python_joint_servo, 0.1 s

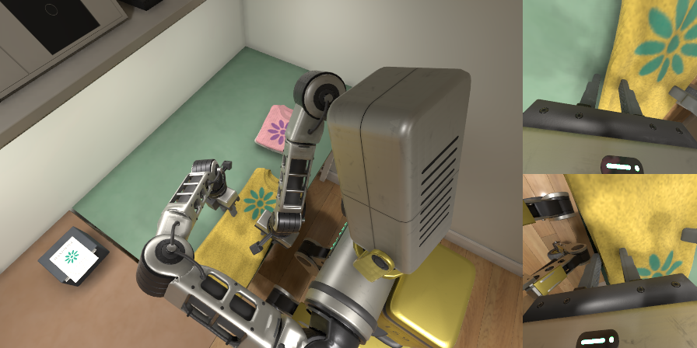R joints 129 -10 -125 126 -89 43 34, 275 18 798, 22 1 -98, 98 4 22, 32. L joints 105 9 -122 81 -57 70 -29, 432 23 797, -21 -1 -98, -98 -4 21, 33. Torso joints 299. Base. Camera 137 228 1595, 31 -41 -86, -81 -58 -2
right.servo_j([2.256, -0.169, -2.186, 2.195, -1.547, 0.748, 0.599])
right.gripper.move(0.032)
left.servo_j([1.830, 0.149, -2.128, 1.405, -0.995, 1.225, -0.511])
left.gripper.move(0.033)
torso.move(0.299)
base.move(0.000, 0.000, 0.000)

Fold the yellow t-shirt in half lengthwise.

right.servo_j([2.243, -0.165, -2.181, 2.205, -1.600, 0.772, 0.644])
right.gripper.move(0.028)
left.servo_j([1.815, 0.148, -2.122, 1.386, -0.975, 1.246, -0.530])
left.gripper.move(0.029)
